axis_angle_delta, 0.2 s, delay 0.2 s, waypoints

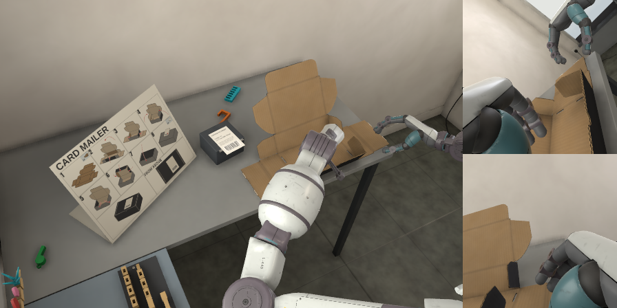R 756 -137 68, 35 73 -58, 93 -21 29, 59, tips 21 18 153, 30 98 155, 6 98 154. L 781 117 108, 44 -4 -90, -39 89 -24, 33, tips 22 -31 154, 30 -86 155, 6 -84 155. Base. Camera 91 745 1081, 61 -27 -75, -41 -91 0

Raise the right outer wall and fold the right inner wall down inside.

right position: -0.4 -2.4 0.0; rotation: -0.40 -0.39 -0.83 11.5; gripper: 5.9; thumb: 0.0 0.0 0.0; index: 0.0 0.0 0.0; middle: 0.0 0.0 0.0
left position: -3.7 -0.4 1.7; rotation: -0.56 0.22 0.80 29.6; gripper: 2.9; thumb: 0.0 -0.2 -0.1; index: 0.0 0.3 0.0; middle: 0.0 0.2 0.0
base: 0.0 0.0 0.0
